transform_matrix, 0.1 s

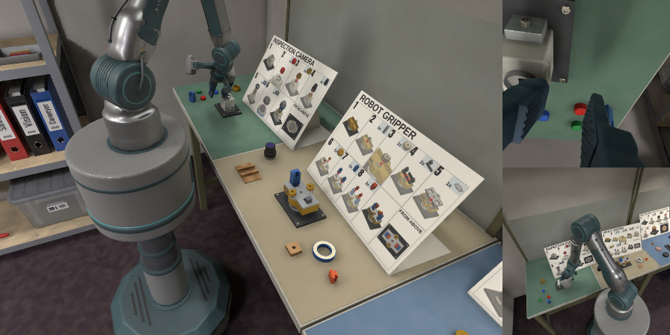R 370 298 90, -6 54 -84, -98 13 16, 35. Base. Camera -11 -878 706, 33 70 -63, 91 -43 0
matrix: -0.196 -0.979 -0.061 0.370 -0.831 0.133 0.539 0.298 -0.520 0.156 -0.840 0.090; gripper: 0.035
base: 0.000 0.000 0.000

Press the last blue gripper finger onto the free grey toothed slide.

matrix: 0.146 -0.968 -0.203 0.346 -0.801 -0.236 0.550 0.359 -0.580 0.083 -0.810 0.083
